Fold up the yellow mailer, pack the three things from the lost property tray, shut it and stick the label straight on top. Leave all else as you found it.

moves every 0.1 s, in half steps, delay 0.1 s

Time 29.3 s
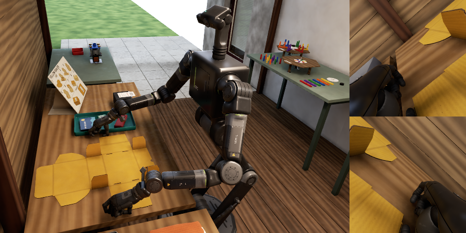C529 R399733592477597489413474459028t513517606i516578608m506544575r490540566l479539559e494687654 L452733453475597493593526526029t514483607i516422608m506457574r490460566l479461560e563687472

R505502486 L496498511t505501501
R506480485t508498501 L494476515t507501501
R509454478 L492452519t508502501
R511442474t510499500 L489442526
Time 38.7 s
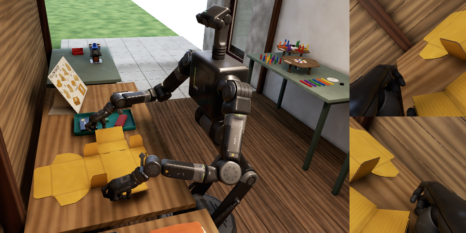C529 R398720585479597486417475450029t516516607i516578608m506544575r490540566l479539559e488684653 L450720461475597493593526525029t516483607i516422608m506457574r490460566l479461560e562687472

R512484479 L491484522
R510484477 L491484524
R512486479 L492486523
R508490487 L494492515
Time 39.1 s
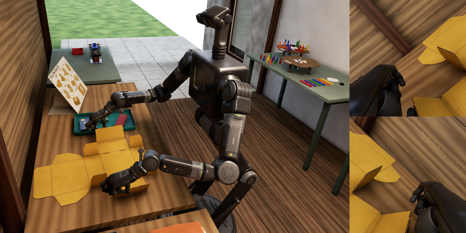C529 R399716580479597486417475450029t516516607i516578608m506544575r490540566l479539559e488685650 L448716465475597493593526525029t516484607i516422608m506457574r490460566l479461560e560687472

hold
hold
Lt501501500
Rt501499500
R500502497 L499502508
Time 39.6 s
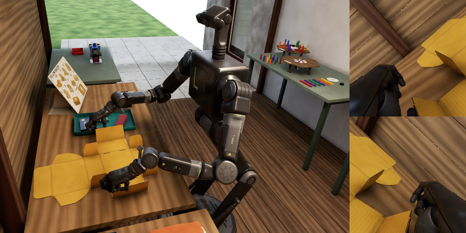C529 R400715579479597486417475450029t516516607i516578608m506544575r490540566l479539559e488685650 L447715467475597493593526525029t517484607i516422608m506457574r490460566l479461560e559688473

R497506492498496501500 L491504522500502500500
R501508482498492501500 L487506535500506500500
R508506471500486500500 L482504539498512501500
R518506461500484500500t500500499 L483504540500516500500t500501500
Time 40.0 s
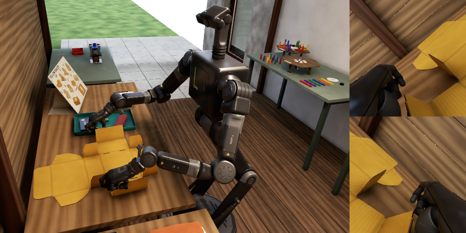C529 R400717577479597485419474447030t516516607i516578608m506544575r490540566l479539559e487685649 L445716471475597494594525522030t517485607i516422608m506457574r490460566l479461560e558689475

R520508460501486502500 L483508540500514500500t499500500
R521514462500490500500 L485514539501510502500t501500500
R518520464 L485520539t501500500
R516526468t502499500 L487526532t502500500
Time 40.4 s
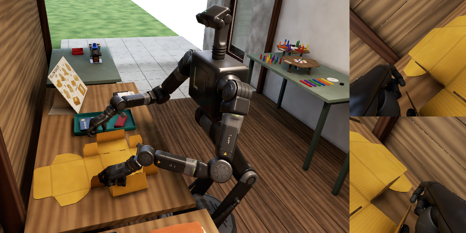C529 R403719569480597484424474440029t515516607i516578608m506544575r490540566l479539559e486685646 L442719479474597496596526514030t515485607i516422608m506457574r490460566l479461560e555689476

R517534470 L487532530
R512536476 L491536524t502499500
R510534483 L493534518
R507530490t502499500 L497530512
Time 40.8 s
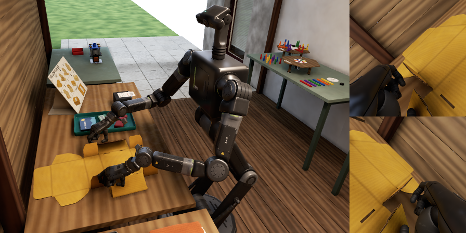C529 R405726563481597483424474440029t515516607i516578608m506544575r490540566l479539559e488688642 L439725485474597497596526514029t516484607i516422608m506457574r490460566l479461560e553691481

R505528494 L498526507
R500506503 L503506498
R493466518 L510466483
R481440542 L520440457
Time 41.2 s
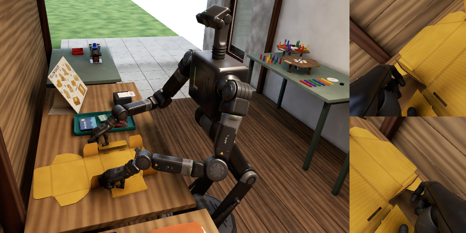C529 R406729563481597483424475440029t517516607i516578608m506544575r490540566l479539559e489689640 L439728485474597497596526514028t517483607i516422608m506457574r490460566l479461560e553692484

R470438570 L531438429t499501500
R470442573500502500500 L533444427500498500500
R479438548500508500500t499500500 L522438453500492500500
R490430523500510500500e486482518 L510430480500490500500
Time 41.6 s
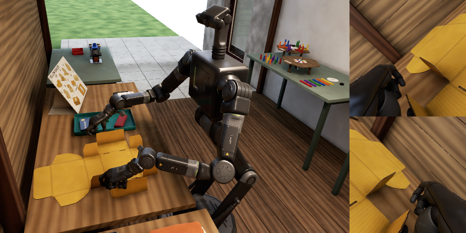C529 R401717574480597484424474441030t517515607i516578608m506544575r490540566l479539559e486684649 L444717473474597496595526515029t516484607i516422608m506457574r490460566l479461560e557688474

R494426512500512500500 L506426488500488500500
R496440511500510500500 L504440489500490500500
R499466506 L504466495
hold
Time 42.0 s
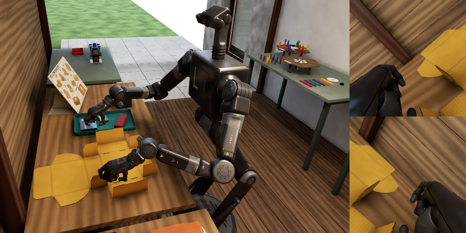C529 R399705577479597485419474447030t516516607i516578608m506544575r490540566l479539559e483681651 L445704470475597494594526522029t516484607i516422608m506457574r490460566l479461560e556686472

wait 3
L503498500
Lt500502504i500497506m500500505
Lt503509512i501488514m499498521
Lt500518516i503478516m499477542
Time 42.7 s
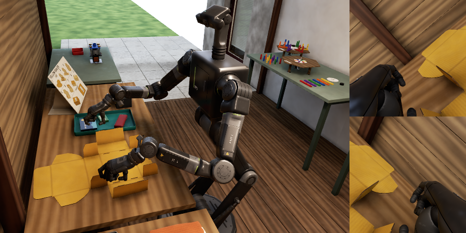C529 R399705577479597485419475447030t516516607i516578608m506544575r490540566l479539559e483681651 L445704470475597494594526522030t516484607i516422609m506457575r490460566l479461560e556686471

Lt499523512i505478510m500445545
Lt498519505i505488504m501446530
Li505494500m501458510
Lt499505500m501481501
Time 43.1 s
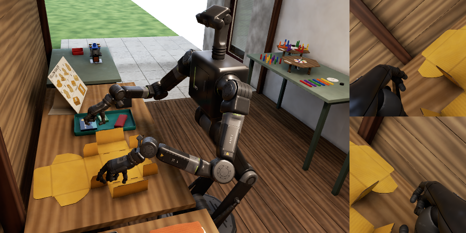C529 R399705577479597485419474447030t516516607i516578608m506544575r490540566l479539559e483681651 L445704470475597494594526522087t516507624i520397625m505413625r490460566l479461560e556686471

Lm500491500
hold
hold
Rt500499504i500503506m500500504
Rt503492512i501512514m499505522
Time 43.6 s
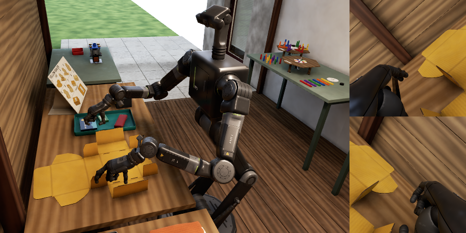C529 R399705577479597485419475447030t516516607i516578608m506544575r490540566l479539559e483681651 L445704470475597494594526522096t515512623i523395624m506394626r490460566l479461560e556686471

Rt500482516i503522516m499528543
Rt496477512i505522510m500552544
Rt498480505i505512504m501553528
Ri505503501m502539509
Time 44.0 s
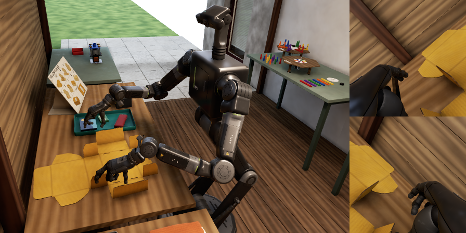C529 R399705577479597485419475447068t516499623i518599624m505566616r490540566l479539559e483681651 L445704470475597494594526522096t515512623i523394624m506394626r490460566l479461560e556686471

Rt501495499i503502500m501519501
hold
hold
hold
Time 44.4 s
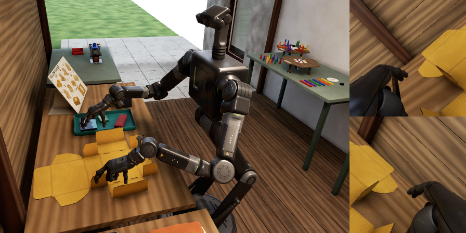C529 R399705577479597485419474447096t516488623i523605624m506606626r490540566l479539559e483681651 L445704470475597494594526522096t515512623i523394624m506394626r490460566l479461560e556686471

R523496480503486500500t499505501i501499500m500499499 L517496502500494500500t500496501i500503501m500501499
R541496459506472498500t500512502i500494501m500493500 L532494503500490500500t500488501i500510501m500507499
R555494446509462498500t500516501i500488501m500488500 L542494503500488500500t500483501i500515501m500512500
R555494446509462498500t500514500i500486500m500487500 L543494500500488500500t500486500i500512500m500513500
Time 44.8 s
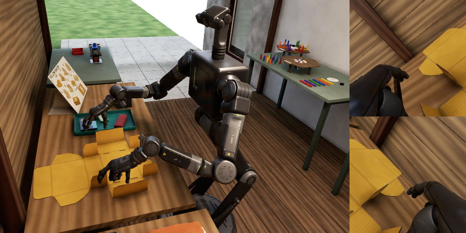C529 R404704572482597485426477437092t515495624i524601625m506603625r490540566l479539559e482680651 L449704471475597493593526526090t515505624i523401626m506398625r490460566l479461560e558687472

R555496446508462497500t500510500i500488500m500488500 L543494500500486500500t500487500i500510499m500513500
R555496446509462496500t500511500i500489500m500488500 L544494502500486500500t499487500i500511500m500512500
R553496447509462496500t500514500i500488500m500488500 L542494503500488500500t500487500i500512500m500512500
R555494446508460497500t500514500i500488500m500488500 L542496503499488498500t500494500i500512500m500512500
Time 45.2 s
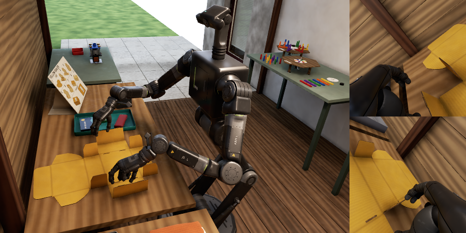C529 R415704561487598488444483419061t515510625i523585626m506587625r490540566l479539559e479678649 L457703471476597491590526534057t515488624i523416625m506414625r490460566l479461560e564689474

R555494446506462495500t500511500i500488500m500488500 L540498503499488498500t500497500i500505500m500510500
R553496447508462497500t500509500i500488500m500488500 L537506502500486500500t500498500i500504500m500505500
R555496446508462497500t500501500i500499500m500495500 L530520503500488500500m501503500
R553498447508462497500t500508498i500495499m500495499r500500499 L520530503500488500500t500498500i500502500
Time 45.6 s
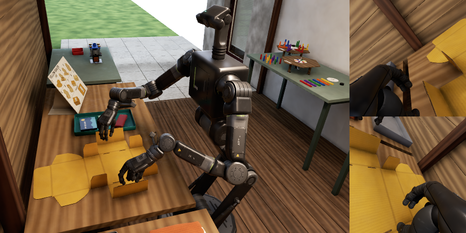C529 R425703550492599490468488406032t515524625i523570626m506572625r490540566l479539559e475676643 L465704471477597489587526542042t515482624i523425625m506425625r490460566l479461560e570690476

R551504449509464496500t499500500i500497500m500498500r500500499 L508536501t501488498i500507499m500507498r500499498l500500498
R549516448509462496500t500504499i500497499m500497499 L501538502t500498500i500501500m500501500r500499500l500501500e512504509
R539532453508462497500t501516496i499492498m500491497r500500498l500500498 L500540503t500501500i500499500r500500501
R530548460508462497500t500499500i501500500m500499500r500500501l500500501 L500540503m500497501l500500501
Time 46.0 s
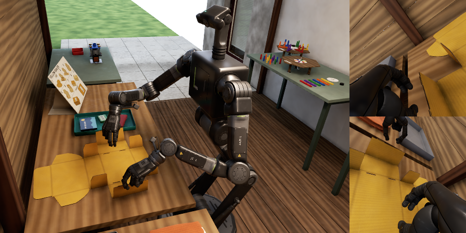C529 R435706540497600495493495400026t515527624i523568625m506569625r490540566l479539559e471675635 L466711471477597488585526546032t516476624i523429625m506428624r490459565l479461559e574692479

R520562470508462497500t501510497i500494499m500495499r500500499l500500499 L501540504
R514566475508466497500t499492502i501503501m500502502r500500501l500500501 L499538506
R512568479503478498500t500504500i499499500m500498500 L497536510
R511566482502490499500t499493502i500503501m500502501 L496534511
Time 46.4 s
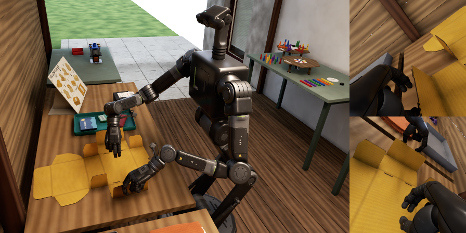C529 R439718534500600500518500402017t515533623i524564624m506565624r490540565l478539559e470675625 L466719472477597488585526546039t515480624i523426625m506426625r490460566l479461559e576693481

R507542490 L497520510
Rm500502501
hold
R501498502
hold
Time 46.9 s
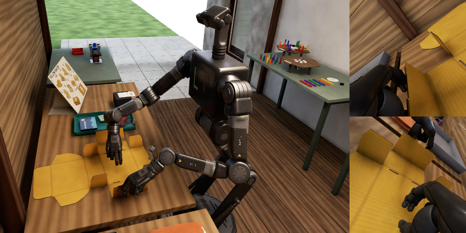C529 R440725531501600500520500402024t515528624i524566625m506567625r490540566l478539559e472677620 L466723473477597488585526546039t515480624i523426625m506426625r490460566l479461559e576695484

R501506502 L499504506
R502518503 L496516515
R502530503 L494526525
R502534503 L492530529
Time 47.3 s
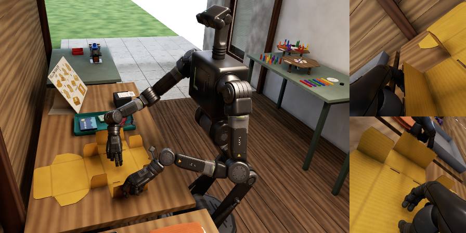C529 R440728532501600501520500402024t515527624i524566625m506567625r490540566l478539559e472677620 L465725474477597488585526546039t515480624i523426625m506426625r490460566l479461559e575695485

R502528503 L491524527
L489512526
L488502524t500501501
Rt501502500i500499500m500499500 L485502524
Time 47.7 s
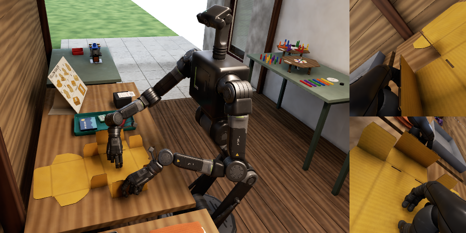C529 R440730531500600500519500402024t515527624i523566625m506566625r490540566l478539559e473678619 L464729480477597488585526545038t514479624i523426625m506426625r490460566l479461559e574697490

Rt501507499i500497500m500497499r500501498l501500499 L490494520
Rt501512498i500495499m500495498r500500497l501500497 L490480517t503502501i501500500
L490464517
Rt501511498r500500497 L489454518t506502500i502500500
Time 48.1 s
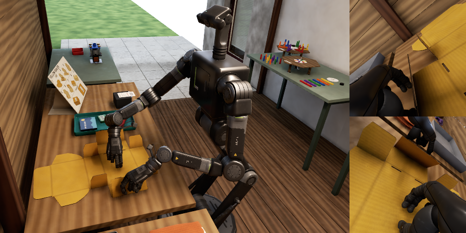C529 R440730531500600500519500402020t515529624i524565625m506563624r490540564l479539557e473678619 L463727482477597487585526546038t511480625i523426625m506426625r490460566l479461559e572698492

R502520506t501506499i500499500m500501501r500500497l501500498 L490452523t508502500e480500497
Rt500503500i500502501m500502501l500500498 L488454527t510502500e477500500
Rt500501500m500503501r500500497l500500498 L484458532t511502500e473502508
Rt500500501i500503501r500501499l500501499 L481460537t513502501e469504516
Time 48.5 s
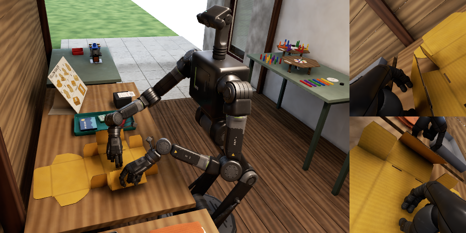C529 R440730532500600501519501402016t515531623i523561624m506563624r490540561l479539555e473678619 L461718485477596487585526545039t509480624i525426625m506426625r490460566l479461559e569698491

Rt500499501m500502501l500501500 L480466543t514502501i499500500e467504520
Rt500499501i500504501r499501502l500501501 L479472546t515502501
Rl500500502 L478480547t517502501
Rt501498500m500501500r500500503l500499502 L475488549t518503501
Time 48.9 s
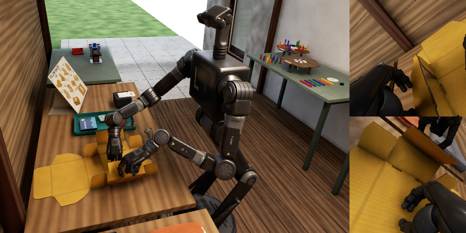C529 R440730531500600500519500402018t515530624i523563625m506565625r490541561l479540555e473678619 L459710492477596487585526545038t509479623i524426625m506426625r490460566l479461559e563698494

Rl500499502 L485498526t518503501
Rr500500502 L505512484t518503501
Rt501498501i501503501l501500502 L521522444t514503501
Rr500500501 L529524428
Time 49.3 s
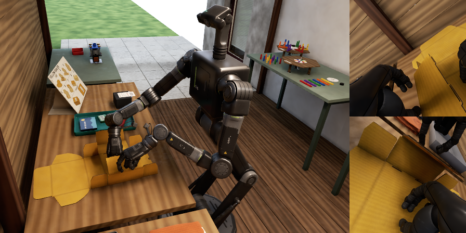C529 R440730531500600500520500402019t514530623i523563625m506565625r490541563l478539557e473678619 L458708493478597488585526545038t521480624i524426625m506426625r490460566l479461559e560698496

Rt501499501 L517508440498504501500t506503501
L499478458494514499500t501502500
L480456477489526498500
Rt500498501 L471448485486538498500t489498499
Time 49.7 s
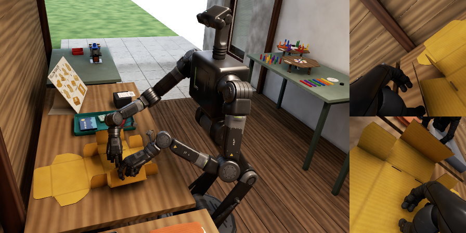C529 R440730531500600500519500402019t515530623i524563625m506565625r490541564l479539558e473678619 L460708483477597487588526539042t527483625i524426625m506426625r490460566l479461559e566696487

L464456489485544496500t489498499
L457466493485546496500t490498500
Rr500500501 L448478501484548495500
L443488508484548495500
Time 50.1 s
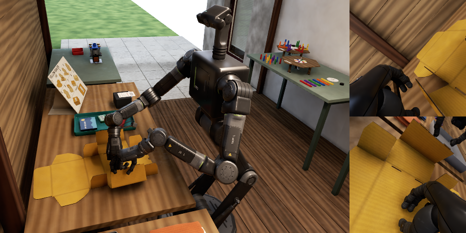C529 R440730531500600500519500402019t515530624i524563625m506565625r490541564l479539558e473678619 L453700481475595484596527509040t516481624i524426625m506426625r490460566l479461559e560689475

L441494512484548495500
L442500513485548496500
L444502515485548496500
L444502515485548496500
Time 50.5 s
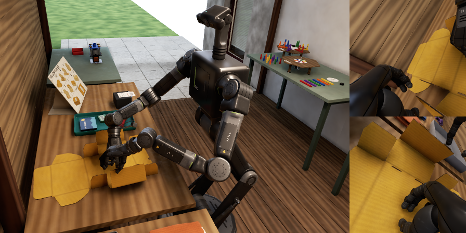C529 R440730531500600500519500402019t515530624i524563625m506565625r490541565l479539558e473678619 L442699483473594482594522474039t515481625i524426625m506426625r490460566l479461559e550681468

L444504515485548496500
L442506516485548496500
L448516517485548496500
L454526515483548498500
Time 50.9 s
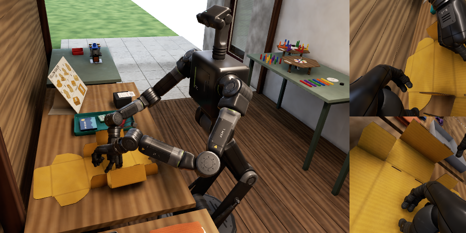C529 R440730531500600500520500402019t515530624i524563625m506565625r490541565l479539558e473678619 L430700486469593481581515443039t515481625i524426625m506426625r490460566l479461559e539674465

L467540513485538496500
L476548511492524499500
L486542508497510500500
hold
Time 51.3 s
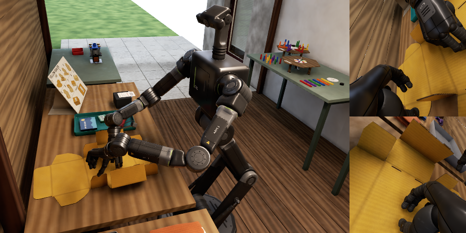C529 R440730531500600500520500402019t515530624i524563625m506565625r490541565l479539558e473678619 L424708489467592481566509425039t515481625i524426625m506426625r490460566l479461559e530670468

L498506501
hold
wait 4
L497500500
hold
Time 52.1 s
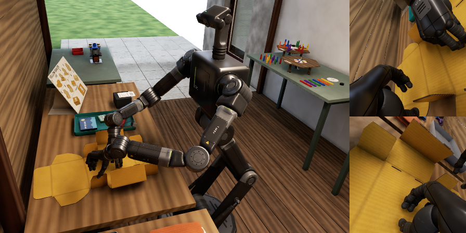C529 R440730531500600500520500402019t515530624i524563625m506565625r490541565l479539558e473678619 L424710489466592481566509425039t515481625i524426625m506426625r490460566l479461559e530671469

hold
hold
L500510500t500497500i500502500m500502500
L502520499t500494500i500504500m500505500
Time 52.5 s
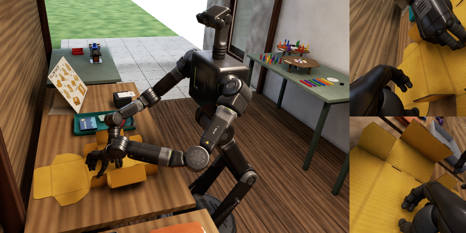C529 R440730531500600500520500402019t515530624i524563625m506565625r490541565l479539558e473678619 L423710489466592481566509425039t515480625i524426625m506426625r490460566l479461559e529671469

L502528499i500504500
L502526499t500495500i500504500m500505500
L500526500t500495500i500504500m500505500
L502524499t500495500i500504500
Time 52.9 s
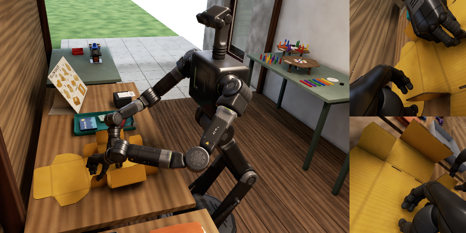C529 R440730531500600500520500402019t515530624i524563625m506565625r490541565l479539558e473678619 L424715489466592481566509425028t515474625i524431625m506432625r490460566l479461559e530672470

L500516500t500495500i500504500m500505500
L500506500t500495500i500504500m500505500
Lt500495500i500504500m500505500
Lt500495500i500504500m500505500
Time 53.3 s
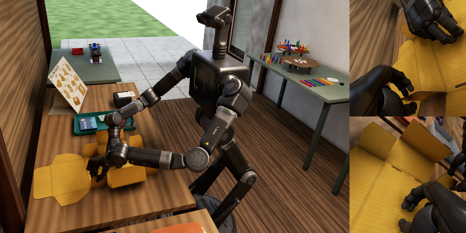C529 R440730531500600500520500402019t515530624i524563625m506565625r490541565l479539558e473678619 L424718489466592481566509425016t515468625i524435625m506438625r490460566l479461559e530673471

Lt500495500i500504500m500505500
Lt500495500i500504500m500505500
Lt500495500i500504500m500505500
Lt500495500i500505500m500505500
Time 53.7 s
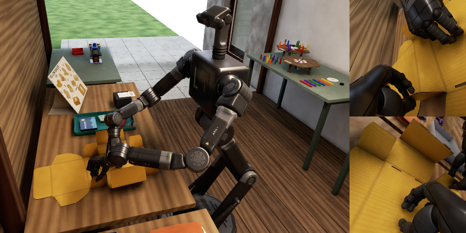C529 R440730531500600500520500402019t515530624i524563625m506565625r490541565l479539558e473678619 L424718489466592481566509425006t515463625i524440625m506443625r490460566l479461559e530673471

Lt500500499i500505500m500500499
L501498502i500505500m500499499
L509490516502502496500i500505500
L522478529504506495500t500494498i500501499m500503499
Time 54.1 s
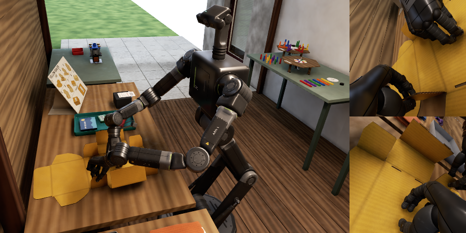C529 R440730531500600500520500402019t515530624i524563625m506565625r490541565l479539558e473678619 L424718489466592481566509425004t515463624i524446625m506443625r490460566l479461559e530673471

L534478532505508494500t501484495i499504497m499508497r500500498l500500498
L542486526505508494500t503476491i498508496m499512495r500500497
L545494523505508494500t504475490i498509496m499513493l501500497
L548500521505508494500t506477490m499514493r500500497
